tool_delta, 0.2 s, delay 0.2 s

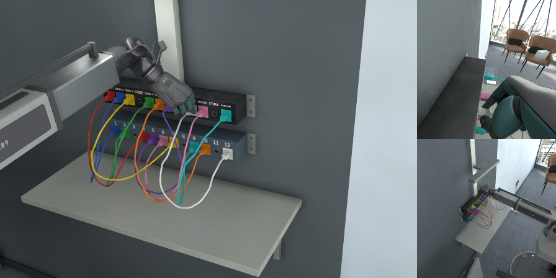R -84 548 1255, 24 88 42, 75 11 -65, 0, tips 10 38 120, 16 61 122, 7 33 70, -8 29 64, -17 31 57. Base. Camera 820, -2 46 89, 100 5 0

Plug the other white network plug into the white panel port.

R495503499507501477500t501500500i500501500m500500500r500500501l500500501 B500500500
